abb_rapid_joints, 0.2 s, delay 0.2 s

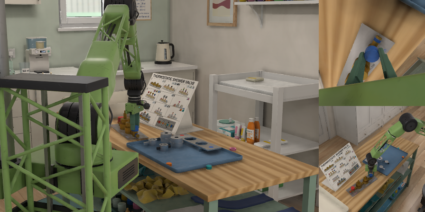R joints -14 57 87 0 37 108, 945 218 43, 0 0 -100, -100 7 0, 35. Torso joints 726. Base. Camera -1147 -697 628, 92 34 -20, 35 -94 0
MoveAbsJ [-13.8,56.6,87.0,-0.1,36.5,107.9], vmax, fine, tool0;
g_MoveTo 34.7;
Set_torso [725.5];
Set_base [0.0,0.0,0.0];

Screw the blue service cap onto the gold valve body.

MoveAbsJ [-13.8,56.6,87.1,0.0,36.4,146.9], vmax, fine, tool0;
g_MoveTo 25.4;
Set_base [0.1,0.1,0.0];
